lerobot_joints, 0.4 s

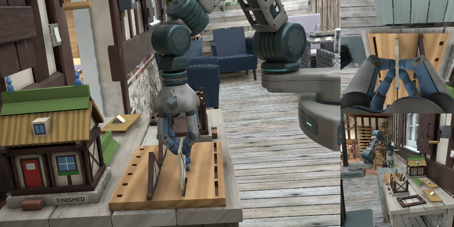R joints 21 -60 26 107 1 47 87, 510 181 129, 0 0 -100, 67 -74 1, 10, tips 0 -15 155, 14 0 155, 0 14 156, -14 0 156. Torso joints 585. Base. Camera 459 1105 460, 7 -96 -25, -99 -5 -10
{"j1.pos": 20.8, "j2.pos": -60.3, "j3.pos": 25.6, "j4.pos": 107.1, "j5.pos": 0.6, "j6.pos": 47.3, "j7.pos": 87.2, "grip.pos": 6, "thumb_x.pos": 0.0, "thumb_y.pos": -14.8, "thumb_z.pos": 155.5, "index_x.pos": 14.1, "index_y.pos": 0.0, "index_z.pos": 155.5, "middle_x.pos": 0.0, "middle_y.pos": 14.4, "middle_z.pos": 155.9, "ring_x.pos": -14.3, "ring_y.pos": 0.0, "ring_z.pos": 156.2, "t1.pos": 585.2, "forward.pos": 0.0, "left.pos": 0.0, "turn_left.pos": 0.0}

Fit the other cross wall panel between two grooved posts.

{"j1.pos": 21.7, "j2.pos": -59.7, "j3.pos": 23.9, "j4.pos": 107.6, "j5.pos": -0.2, "j6.pos": 48.6, "j7.pos": 88.3, "grip.pos": 0, "thumb_x.pos": 0.0, "thumb_y.pos": -3.8, "thumb_z.pos": 149.6, "index_x.pos": -3.6, "index_y.pos": 0.0, "index_z.pos": 145.3, "middle_x.pos": 0.0, "middle_y.pos": -3.9, "middle_z.pos": 145.3, "ring_x.pos": 5.0, "ring_y.pos": 0.0, "ring_z.pos": 145.1, "t1.pos": 585.3, "forward.pos": 0.0, "left.pos": 0.0, "turn_left.pos": 0.0}
